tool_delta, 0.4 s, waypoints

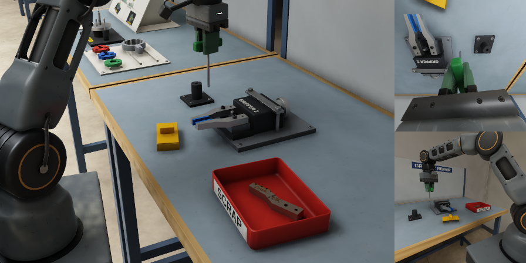R 13 336 1073, 0 100 0, -56 0 83, 15. Base. Camera 509, -2 46 89, 100 3 0

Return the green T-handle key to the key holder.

R488551504500500407485 B500500500
